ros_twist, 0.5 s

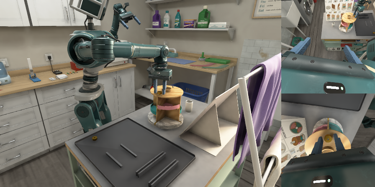R 451 -296 207, 1 1 -100, -91 42 0, 36. L 276 283 538, 61 -48 -63, -75 -61 -26, 110. Base. Camera 382 -1131 532, -4 93 -37, 100 3 -1

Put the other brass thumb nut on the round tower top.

right_twist: {linear: {x: -0.015, y: -0.006, z: 0.050}, angular: {x: 0.00, y: 0.00, z: 0.18}}
right_gripper: {position: 0.036}
left_twist: {linear: {x: 0.000, y: 0.000, z: 0.000}, angular: {x: 0.00, y: 0.00, z: 0.00}}
left_gripper: {position: 0.110}
cmd_vel: {linear: {x: 0.000, y: 0.000}, angular: {z: 0.000}}
